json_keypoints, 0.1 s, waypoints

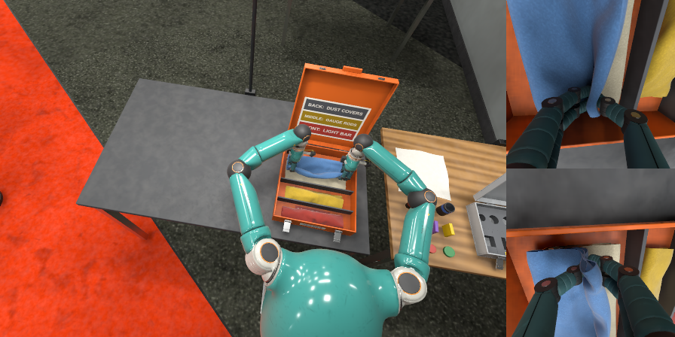R 563 -78 41, -15 0 -99, -99 -1 15, 0, tips 0 -9 146, 12 4 147, -12 5 146. L 557 164 38, -15 -1 -99, -99 -2 15, 0, tips 0 11 146, 12 -5 148, -12 -5 147. Base. Camera -53 285 1124, 46 5 -89, 19 -98 5
{"right": {"points": [580.9, -77.4, 159.4, 572.7, -77.5, 39.2, 552.9, -77.7, 42.3], "thumb": [0.0, -9.4, 145.6], "index": [11.5, 4.1, 147.4], "middle": [-11.5, 4.8, 146.3]}, "left": {"points": [574.9, 165.3, 157.0, 547.1, 163.3, 39.8, 566.9, 163.8, 36.9], "thumb": [0.0, 11.2, 146.3], "index": [11.5, -4.9, 147.7], "middle": [-11.5, -5.4, 146.9]}, "base": [0.0, 0.0, 0.000]}

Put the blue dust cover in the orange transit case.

{"right": {"points": [581.3, -76.4, 159.2, 571.7, -77.1, 39.1, 551.9, -77.3, 42.4], "thumb": [0.0, 3.6, 137.6], "index": [11.5, -3.9, 141.4], "middle": [-11.5, -2.2, 141.3]}, "left": {"points": [572.3, 166.0, 157.1, 545.2, 164.1, 39.8, 565.0, 164.6, 36.9], "thumb": [0.0, -3.8, 138.3], "index": [11.5, 4.1, 141.7], "middle": [-11.5, 1.6, 141.9]}, "base": [-0.3, 0.7, 0.000]}
